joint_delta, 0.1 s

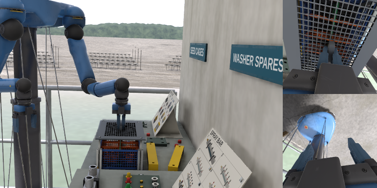R joints 0 -46 143 0 -97 0, 165 -216 995, 0 0 -100, 0 -100 0, 94. L joints -16 26 80 0 -106 -37, 566 78 1012, -1 1 -100, -80 -60 0, 14. Torso joints 831. Base. Camera 1493 -1158 1459, -54 83 -17, 83 55 4

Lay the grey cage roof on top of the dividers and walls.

L500496484500520500487 B500500500
